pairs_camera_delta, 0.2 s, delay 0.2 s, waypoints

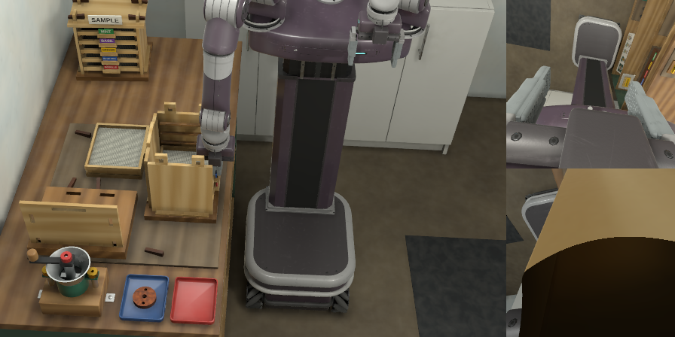R -97 1 1863, -3 55 83, -100 -5 0, 3. L 290 -266 1711, -3 69 72, -100 -5 0, 94. Base. Camera 1457, 3 -69 -72

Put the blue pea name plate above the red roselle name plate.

R: position x=+0 y=+1 z=+1 rotation rx=+0.0 ry=-0.2 rz=+0.1 grip=+15 | L: position x=+0 y=+0 z=+0 rotation rx=-0.1 ry=+0.0 rz=+0.0 | base forward=+0 left=+1 turn_left=+0.0
